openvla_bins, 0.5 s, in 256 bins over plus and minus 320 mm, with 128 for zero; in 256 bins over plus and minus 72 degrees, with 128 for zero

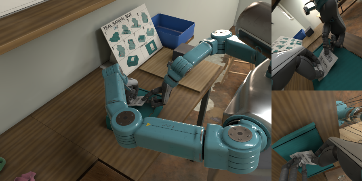R 42 45 1141, -93 28 24, 35 88 33, 0, tips 15 39 125, 17 51 125, 6 44 69. L -21 38 1163, 1 78 63, -48 55 -68, 25, tips 15 -27 125, 21 -67 126, 4 -67 125. Base. Camera 853, -1 -78 -62

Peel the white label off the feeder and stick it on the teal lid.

128 128 128 128 128 128 1 128 128 128 128 128 128 128 128 128 128 130 129 128 128 128 68 128 128 128 128 128 128 128 128 128 128 128 128
